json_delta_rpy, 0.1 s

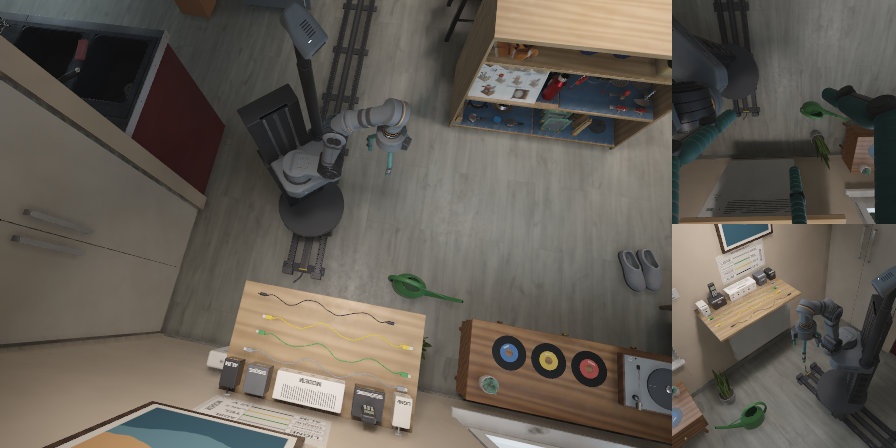R 308 296 184, 0 0 -100, 0 100 0, 128. Base. Camera 751 -109 1368, -26 8 -96, 50 86 -6

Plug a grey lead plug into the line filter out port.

{"base": {"forward": 16.9, "left": -15.5, "turn_left": 1.0}}
